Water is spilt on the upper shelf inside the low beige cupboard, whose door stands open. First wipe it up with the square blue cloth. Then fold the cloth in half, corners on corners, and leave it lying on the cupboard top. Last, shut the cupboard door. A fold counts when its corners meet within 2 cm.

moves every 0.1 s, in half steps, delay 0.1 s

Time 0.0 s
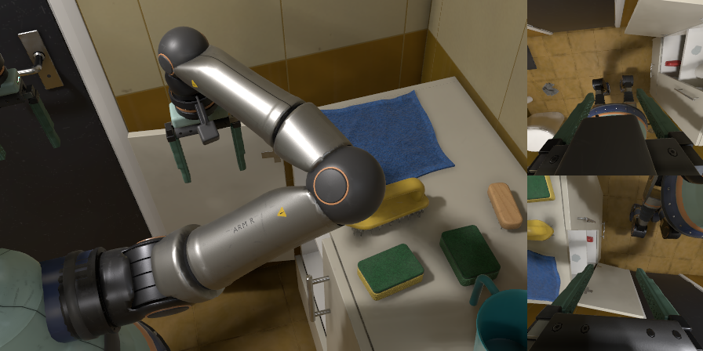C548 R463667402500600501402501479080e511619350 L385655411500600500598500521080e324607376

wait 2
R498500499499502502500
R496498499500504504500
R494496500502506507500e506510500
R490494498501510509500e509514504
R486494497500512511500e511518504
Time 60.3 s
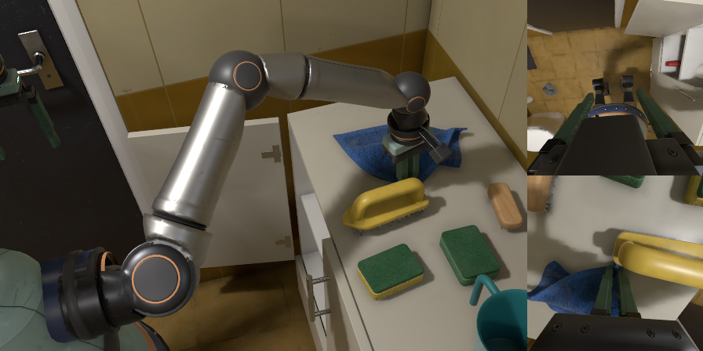C548 R548709422508600498410507457008e478625407 L385655411500600500598500521080e324607376

hold
hold
hold
hold
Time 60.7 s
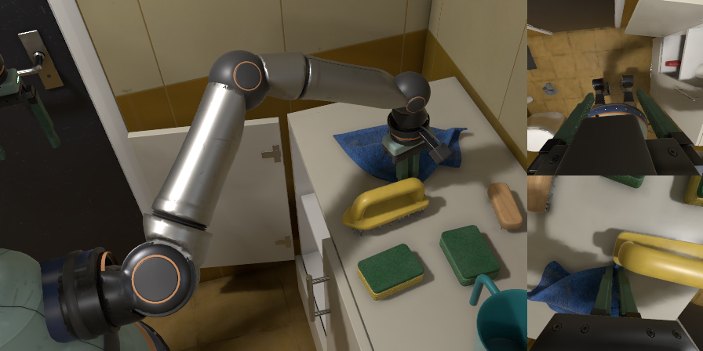C548 R548709422508600498410507457008e478625407 L385655411500600500598500521080e324607376

hold
hold
hold
hold
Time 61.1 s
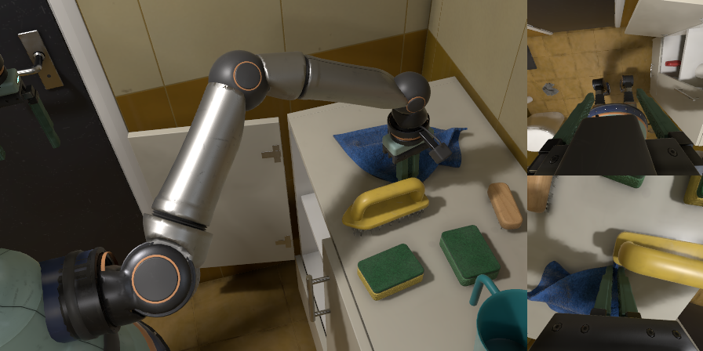C548 R548709422508600498410507457008e478625407 L385655411500600500598500521080e324607376

hold
hold
hold
hold
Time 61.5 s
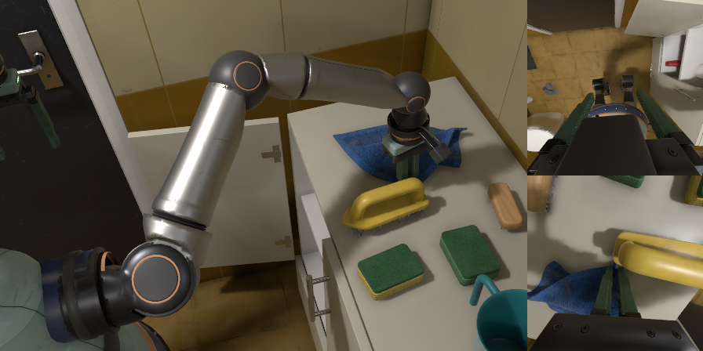C548 R548709422508600498410507457008e478625407 L385655411500600500598500521080e324607376

hold
hold
hold
hold
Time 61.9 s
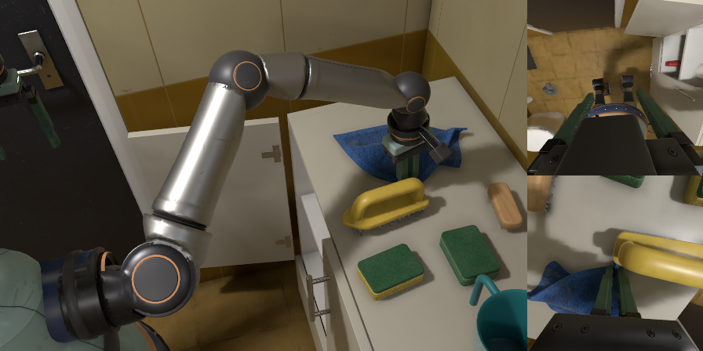C548 R548709422508600498410507457008e478625407 L385655411500600500598500521080e324607376

hold
hold
hold
hold
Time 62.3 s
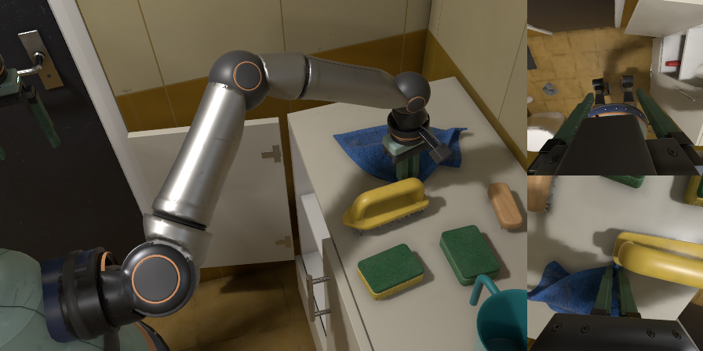C548 R548709422508600498410507457008e478625407 L385655411500600500598500521080e324607376

hold
hold
hold
hold
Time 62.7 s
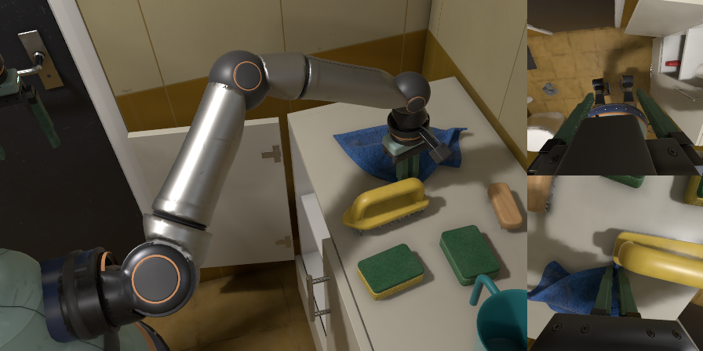C548 R548709422508600498410507457008e478625407 L385655411500600500598500521080e324607376

R498498506501496503500
R493492512502490507500
R484482517503484510500
R479472522503476510500
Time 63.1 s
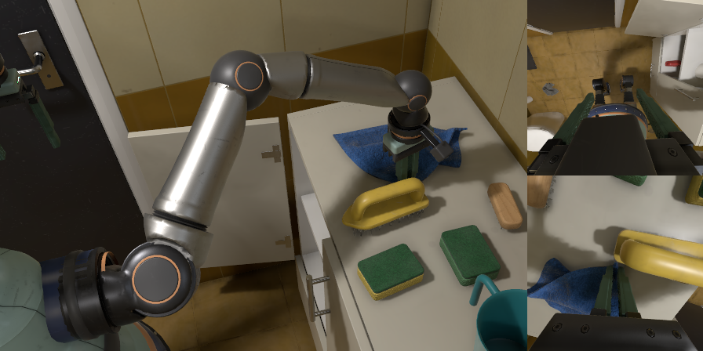C548 R547709423506600499411504454008e479624406 L385655411500600500598500521080e324607376

R472466517502470507500
R466466510500466504500
R464466503499464502500e475464486
R464466499500464500500
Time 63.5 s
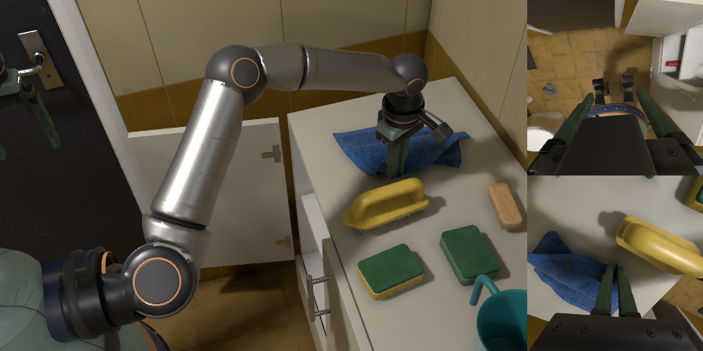C548 R542703426500600500421501439008e477620404 L385655411500600500598501521080e324607376

R465468497500464500500
R463472496500464500500
R462476493500464500500
R462480492500464500500
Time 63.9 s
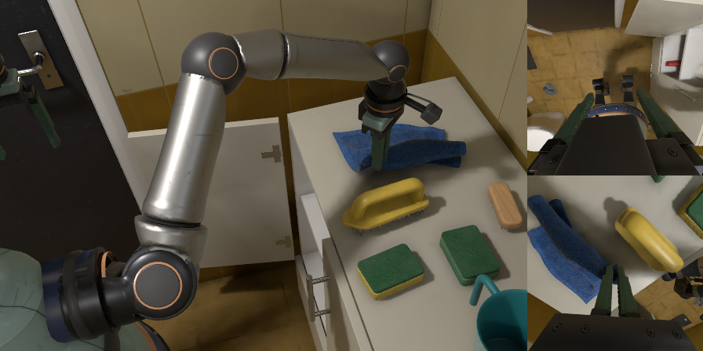C548 R533695426500600500444500417008e470612401 L385655411500600500598501521080e324607376

R464484492500464500500
R466484493500468500500
R473488492500476500500
R483492495500484500500e491484484
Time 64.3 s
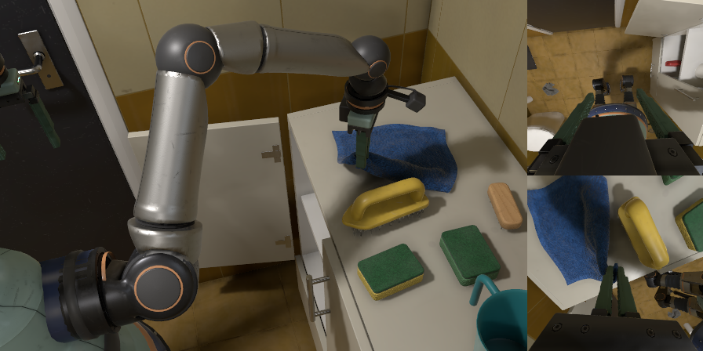C548 R525691424500600500467500406007e464606397 L385655411500600500598501521080e324607376

hold
R498500499
hold
hold
R499500508499500497500
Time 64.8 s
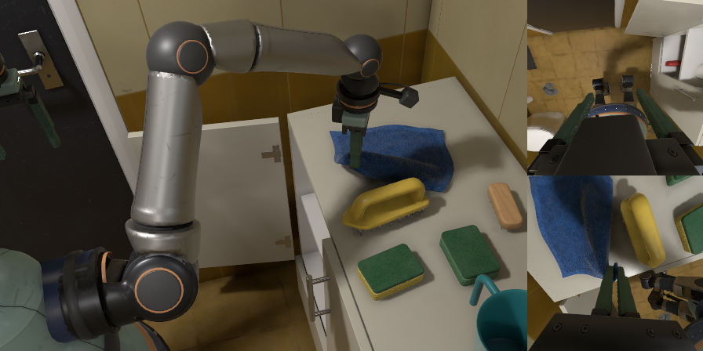C548 R523690423500600500474500403007e463604395 L385655411500600500598500521080e324608376

R498500516498502495500
R496498531497506490500
R494498543495510485500
R493500551494510483500
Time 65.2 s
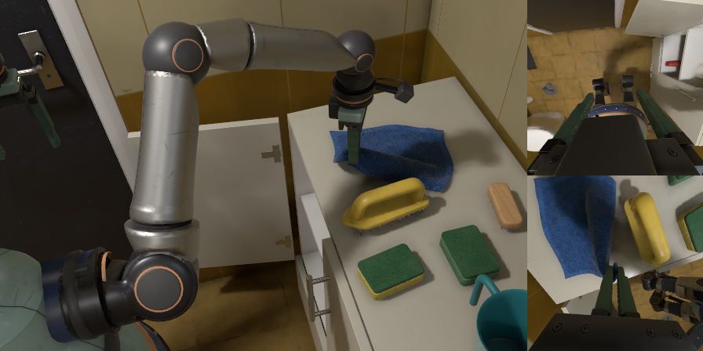C548 R523690425503600499473500404007e460605398 L385655411500600500598500521080e324607376

R493504555494512483500
R498510555493512480500
R501516552493512480500
R502518550492514482500
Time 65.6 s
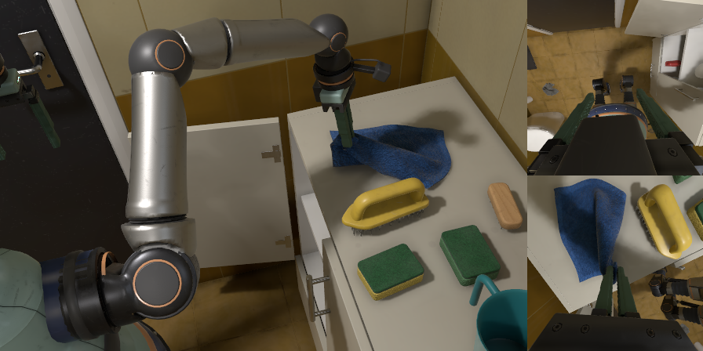C548 R521691438518598493464500407007e452614406 L385655411500600500598500521080e324607376

R504522549492514482500
R506524545492514482500
R506528539491512484500
R506530533493510486500
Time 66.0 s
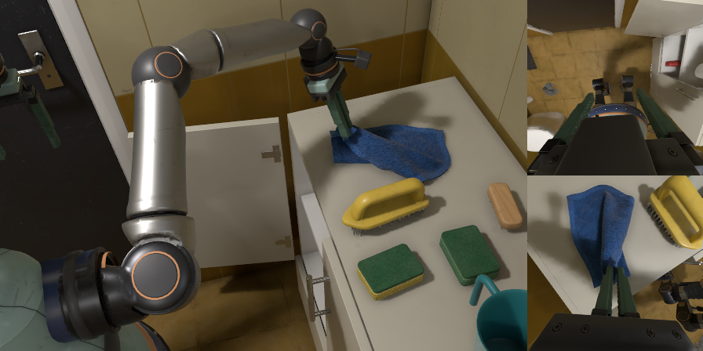C548 R522695449531594484454500411007e449626415 L385655411500600500598500521080e324607376

R506528528494510489500
R507520520495508491500
R504512512498504495500
R502506505
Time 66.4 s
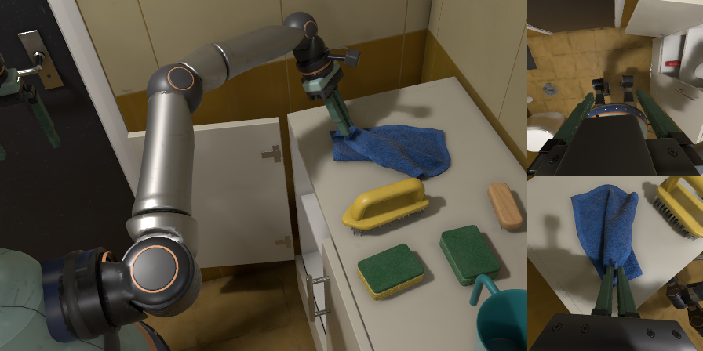C548 R523701456538590477448500415007e451638419 L385655411500600500598500521080e324607376

hold
R500500500500500500500
hold
R500500500
R501506498
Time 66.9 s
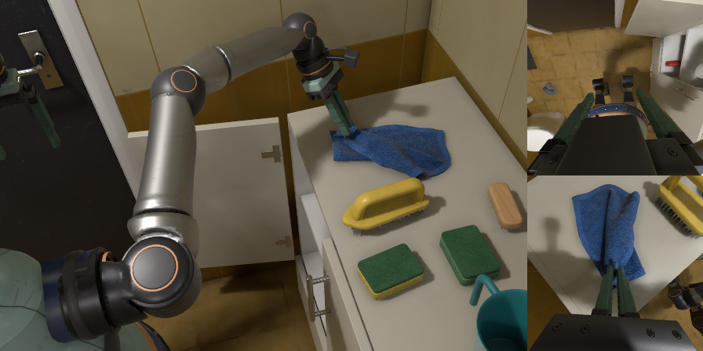C548 R523702456538589476447500415007e451639419 L385655411500600500598500521080e324608376

R501512496500500500503
R500512494
R502508494500500500512
R501504496
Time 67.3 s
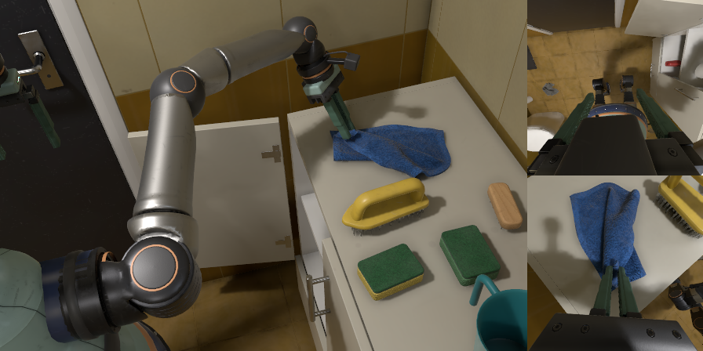C548 R524704455538589476447500415009e451639420 L385655411500600500598500521080e324608376

R503502497500500500514
R503496499
R505488498500500500504
R509470493e509478493
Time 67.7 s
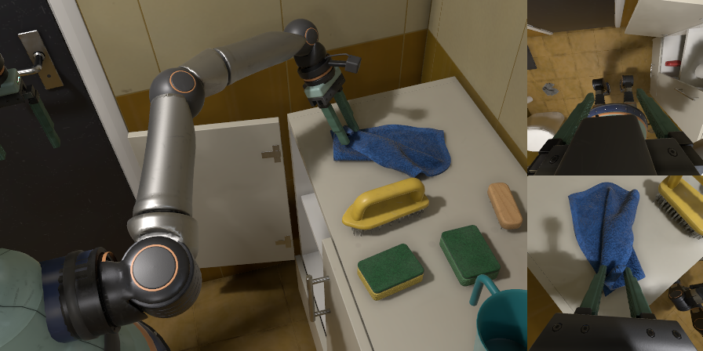C548 R524704455539589476447500415032e451639420 L385655411500600500598500521080e324608376

R515454489
R520452487503504503500
R526458482507508505500
R538474474511514511500
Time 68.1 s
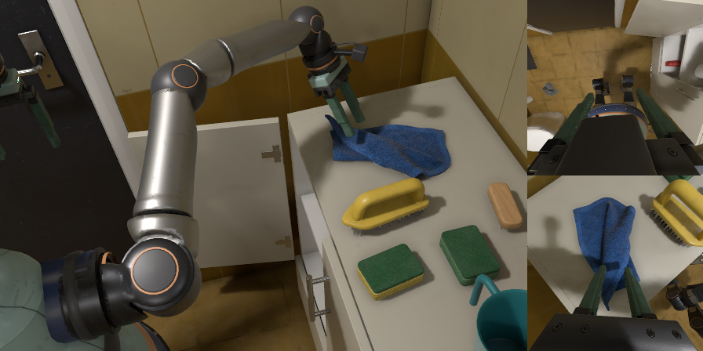C548 R527695453537590477446501416034e454634418 L385655411500600500598500521080e324608376

R544488466515520517500
R549496464517522517500
R550496462519524518500
R550494462519524518500
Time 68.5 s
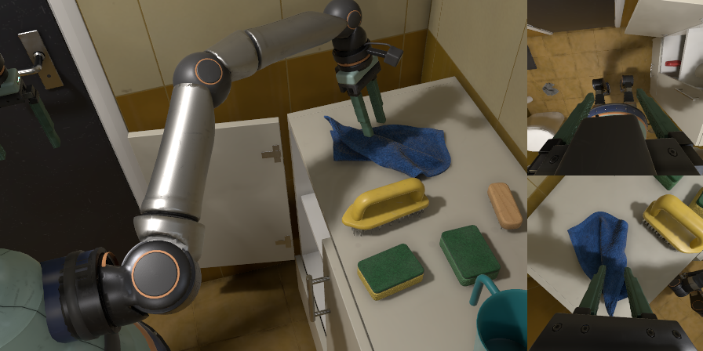C548 R535692447527595481437502423034e465629414 L385655411500600500598500521080e324608376

R551496464519524518500
R551496464519524518500
R548494465517522517500
R540494471514518514500
